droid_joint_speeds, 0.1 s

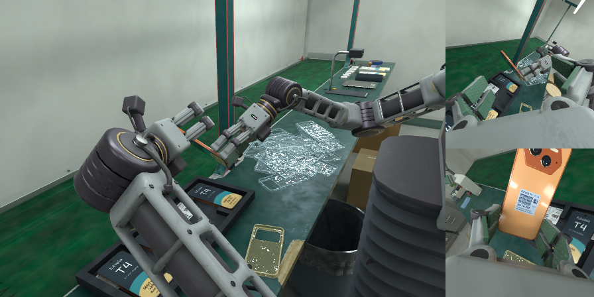R joints 47 24 -53 110 -128 60 57, 571 114 214, 40 72 -57, 31 -69 -65, 78. L joints 10 54 12 109 -60 71 -11, 548 305 341, 36 -90 -23, -65 -42 63, 112. Torso joints 282. Camera 201 712 565, 47 -77 -43, -86 -52 -2

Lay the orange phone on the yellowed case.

[-0.29, 0.21, 0.21, 0.25, 0.28, -0.51, -0.25, 0.43, 0.77, -0.13, -0.73, -0.50, 0.34, 0.31, 0.04, 0.00, -0.003]
